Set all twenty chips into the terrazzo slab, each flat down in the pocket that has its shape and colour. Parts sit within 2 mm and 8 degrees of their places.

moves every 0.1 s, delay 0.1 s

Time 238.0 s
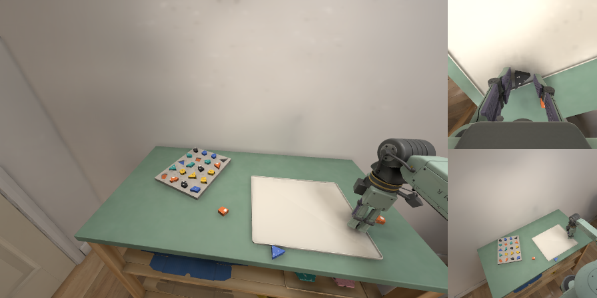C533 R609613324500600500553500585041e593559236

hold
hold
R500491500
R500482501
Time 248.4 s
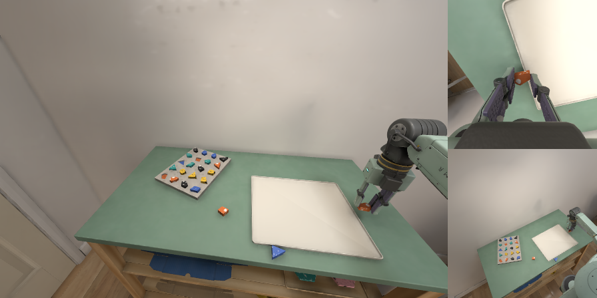C533 R613603332501600500409501541030e593558245

R446500514500485501500
R446500514500485501500
R446500514500485501500
R446500515500485501500
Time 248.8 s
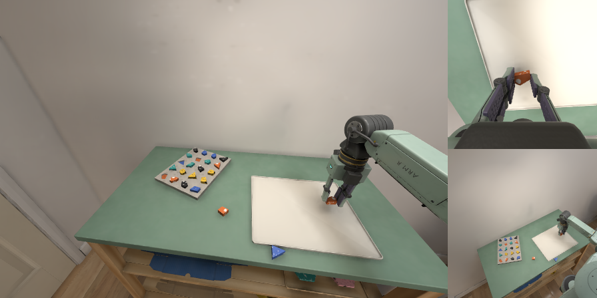C533 R589603338501600500402501519030e593557248

R448500514500485501500
R446500514500485501500
R446500514500485501500
R447500514500485500500
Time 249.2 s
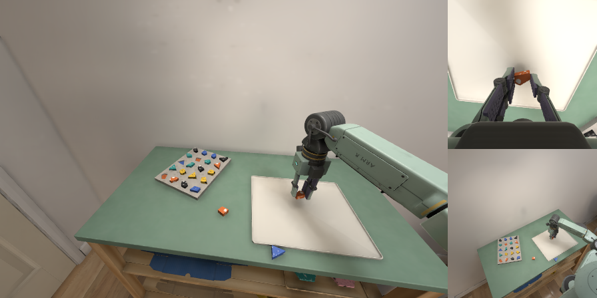C533 R566603344500600500400500497030e591556257

R447500514500485500500
R446500514500485501500
R447500514500485501500
R446500514500485501500
